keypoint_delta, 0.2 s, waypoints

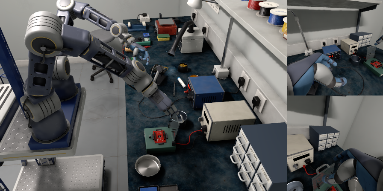R 99 613 681, 47 84 26, 48 0 -88, 35, tips 13 7 105, 13 72 106, 5 37 62, -8 34 56. L -24 600 1020, 5 70 -71, -100 0 -7, 27, tips 12 -12 105, 13 -66 105, 5 -36 62, -9 -33 55. Camera 809, -2 62 78, 100 3 0

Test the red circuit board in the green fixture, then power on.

R501501499498500504502500496t500499500i500500500m500500500r500500500 L498498509505500500496501500t501500500i499501500m500500500r500500500
